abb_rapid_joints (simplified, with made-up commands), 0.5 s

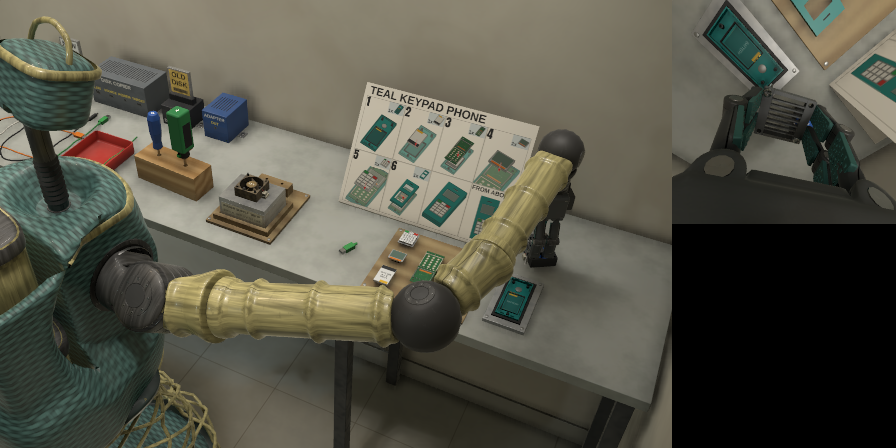R joints 136 70 49 78 104 97 -127, 706 -712 113, -1 1 -100, 76 65 0, 59. Torso joints 458. Base. Camera -521 -1081 1192, 61 45 -65, 60 -80 1
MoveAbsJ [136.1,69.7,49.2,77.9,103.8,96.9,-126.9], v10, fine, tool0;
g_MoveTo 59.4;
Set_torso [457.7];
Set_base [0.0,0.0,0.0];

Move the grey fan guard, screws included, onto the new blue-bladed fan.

MoveAbsJ [127.7,60.8,49.8,66.7,108.0,91.0,-132.9], v200, fine, tool0;
g_MoveTo 50.1;
Set_torso [456.9];
